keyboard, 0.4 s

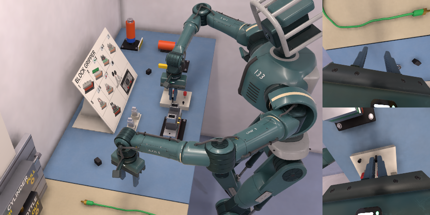R 72 1106 1286, 0 100 0, -98 0 20, 8. L -95 1071 795, 1 100 0, -84 1 55, 46. Base. Camera 1161, 1 67 74, 100 -2 0

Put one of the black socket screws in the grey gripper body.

R> d3 r41 s40 x8
